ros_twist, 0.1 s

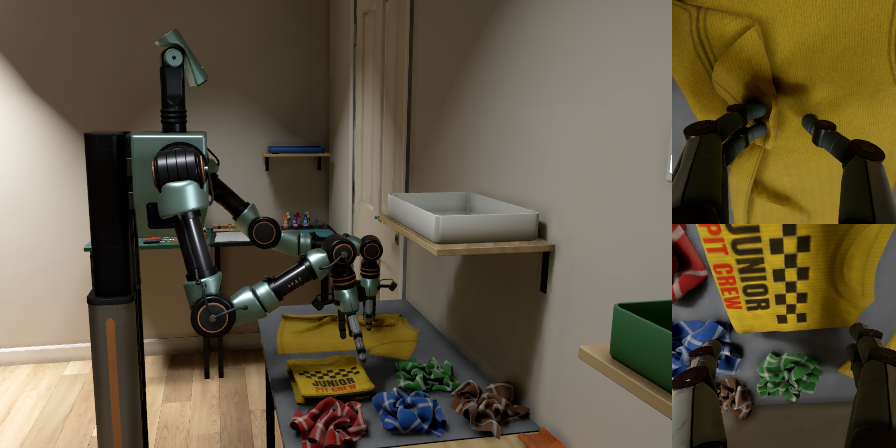R 465 -269 875, 17 1 -99, -1 100 1, 126, tips 0 -75 146, 12 74 147, -12 74 147. L 603 104 789, 0 3 -100, -27 -96 -3, 36, tips 0 27 145, 12 -26 147, -12 -25 146. Base. Camera 141 -1585 1413, 20 96 -18, 98 -21 1

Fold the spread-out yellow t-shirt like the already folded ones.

right_twist: {linear: {x: 0.000, y: 0.000, z: 0.000}, angular: {x: 0.00, y: 0.00, z: 0.00}}
right_gripper: {position: 0.126}
right_thumb: {thumb_x: 0.000, thumb_y: 0.000, thumb_z: 0.000}
right_index: {index_x: 0.000, index_y: 0.000, index_z: 0.000}
right_middle: {middle_x: 0.000, middle_y: 0.000, middle_z: 0.000}
left_twist: {linear: {x: -0.006, y: -0.022, z: 0.007}, angular: {x: -0.06, y: -0.01, z: 0.01}}
left_gripper: {position: 0.036}
left_thumb: {thumb_x: 0.000, thumb_y: 0.000, thumb_z: 0.000}
left_index: {index_x: 0.000, index_y: 0.000, index_z: 0.000}
left_middle: {middle_x: 0.000, middle_y: 0.000, middle_z: 0.000}
cmd_vel: {linear: {x: 0.000, y: 0.000}, angular: {z: 0.00}}
